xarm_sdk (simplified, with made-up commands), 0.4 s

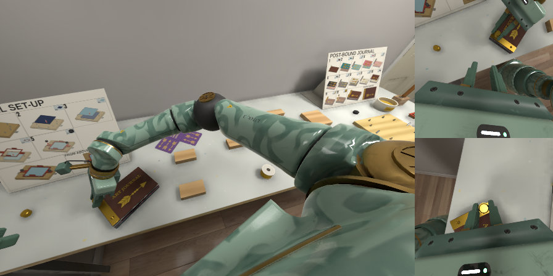R 475 147 56, -3 57 -82, 100 5 -1, 21. L 416 275 169, 30 -36 -88, -78 -63 -1, 29. Base. Head -34 47. Camera 127 -45 538, 56 -38 -73, -57 -83 0
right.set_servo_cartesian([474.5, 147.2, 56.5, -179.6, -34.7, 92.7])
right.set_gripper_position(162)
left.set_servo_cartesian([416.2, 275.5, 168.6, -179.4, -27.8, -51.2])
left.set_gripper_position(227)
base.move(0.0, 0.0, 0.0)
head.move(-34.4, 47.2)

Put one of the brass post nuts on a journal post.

right.set_servo_cartesian([474.3, 147.9, 47.9, -179.6, -34.7, 92.7])
right.set_gripper_position(3)
left.set_servo_cartesian([416.1, 275.4, 168.7, -179.4, -27.8, -51.2])
base.move(0.2, 0.1, 0.0)
